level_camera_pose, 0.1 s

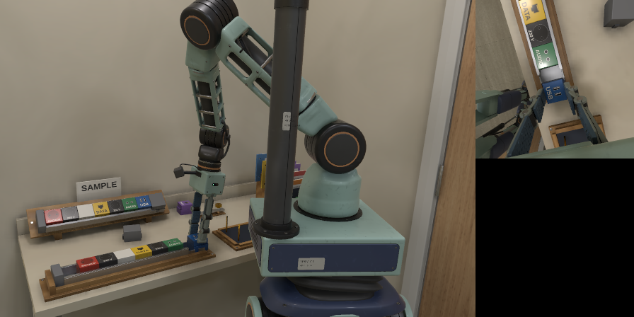R -93 464 1022, -13 99 -8, -54 -1 84, 41. Base. Camera 1349, 1 23 97, 100 -4 0
R477616505487599492446499584041 B500500500

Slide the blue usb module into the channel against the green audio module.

R472617502487599492446499584031
